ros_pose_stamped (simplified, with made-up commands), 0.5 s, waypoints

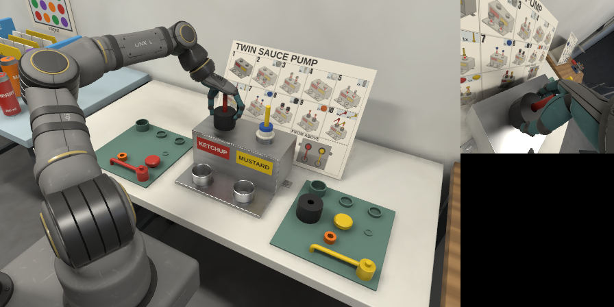R 545 67 157, 1 1 -100, 30 -95 -1, 51, tips 12 8 105, 19 72 106, 4 70 105. Base. Camera -136 -322 616, 70 38 -60, 49 -87 2
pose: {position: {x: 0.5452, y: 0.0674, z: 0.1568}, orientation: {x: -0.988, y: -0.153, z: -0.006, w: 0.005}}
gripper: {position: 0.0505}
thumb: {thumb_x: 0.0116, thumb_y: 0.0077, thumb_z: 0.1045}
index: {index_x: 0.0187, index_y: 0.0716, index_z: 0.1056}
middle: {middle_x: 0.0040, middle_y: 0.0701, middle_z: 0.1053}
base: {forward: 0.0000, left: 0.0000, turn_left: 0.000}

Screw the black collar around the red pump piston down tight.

pose: {position: {x: 0.5484, y: 0.0684, z: 0.1559}, orientation: {x: -1.000, y: -0.025, z: -0.003, w: 0.004}}
gripper: {position: 0.0354}
thumb: {thumb_x: 0.0206, thumb_y: 0.0308, thumb_z: 0.1006}
index: {index_x: 0.0178, index_y: 0.0602, index_z: 0.1051}
middle: {middle_x: 0.0044, middle_y: 0.0611, middle_z: 0.1033}
base: {forward: 0.0002, left: 0.0000, turn_left: 0.000}
